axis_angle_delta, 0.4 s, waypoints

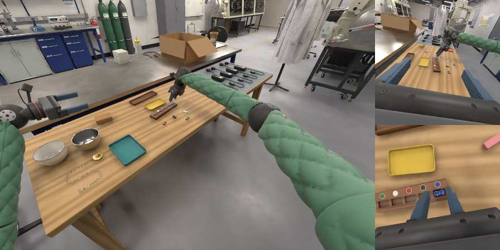R 1063 85 65, 29 37 -88, 80 -61 1, 35. L 726 451 251, 71 -69 -10, -70 -71 -4, 110. Camera 150 4 587, 77 -2 -64, -2 -100 0

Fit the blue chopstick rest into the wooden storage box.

right position: -1.4 -2.0 4.8; rotation: -0.10 0.96 0.27 0.1; gripper: 5.0
left position: 0.0 0.0 0.0; rotation: 0.70 -0.67 0.27 0.1
